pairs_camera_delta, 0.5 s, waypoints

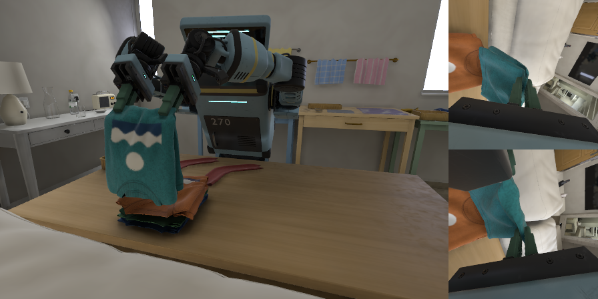R -230 -89 567, -12 84 -53, -21 -54 -82, 8. L -122 -77 536, -27 84 -48, -20 -53 -82, 8. Base. Camera 354, 0 -96 -27

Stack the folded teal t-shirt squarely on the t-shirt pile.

R: position x=-5 y=+43 z=-2 rotation rx=-2.1 ry=-0.1 rz=+0.5 grip=-2 | L: position x=-4 y=+44 z=-3 rotation rx=-1.7 ry=-0.3 rz=+0.7 grip=-2 | base forward=+0 left=+0 turn_left=+0.0
